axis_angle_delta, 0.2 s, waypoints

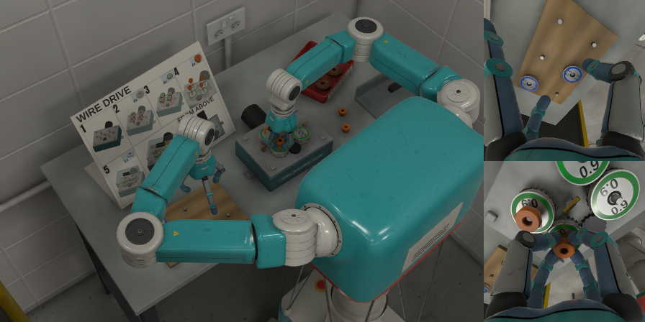R 365 8 119, 0 1 -100, -99 10 0, 20, tips 0 -15 122, 15 0 122, 0 18 123, -18 0 122. L 378 272 149, 1 0 -100, -33 -94 0, 60, tips 0 36 123, 90 0 114, 0 -37 123, -96 0 109. Base. Camera -376 769 1453, 46 -38 -80, -66 -75 -1

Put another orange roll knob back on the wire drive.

right position: -0.1 0.0 0.0; rotation: -0.01 -0.01 -1.00 29.0; gripper: 0.5; thumb: -0.1 1.6 -1.0; index: -2.2 0.4 -1.3; middle: -0.4 -3.0 -2.0; ring: 2.8 0.3 -1.9
left position: 0.0 0.0 0.0; thumb: 0.0 0.0 -0.1; index: 0.4 0.0 -0.4; middle: 0.0 0.0 0.0; ring: 0.0 0.0 0.0
